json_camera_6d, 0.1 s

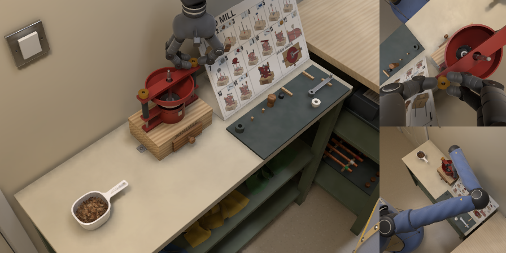R 11 -174 1276, 0 63 78, -100 2 -1, 17, tips 0 -22 158, 15 17 159, -15 18 160. Base. Camera 1095, 0 -63 -78
{"arm": {"position": [0.011, -0.174, 1.276], "rotation": [0.022, 0.776, -0.631, -1.000, 0.018, -0.013], "gripper": 0.017, "thumb": [0.000, -0.022, 0.158], "index": [0.015, 0.017, 0.159], "middle": [-0.015, 0.018, 0.160]}, "base": [0.000, 0.000, 0.000]}

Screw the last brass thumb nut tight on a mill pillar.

{"arm": {"position": [0.011, -0.173, 1.274], "rotation": [-0.393, 0.715, -0.578, -0.919, -0.307, 0.246], "gripper": 0.001, "thumb": [0.000, -0.014, 0.155], "index": [0.015, 0.010, 0.157], "middle": [-0.015, 0.010, 0.157]}, "base": [0.000, 0.000, 0.000]}
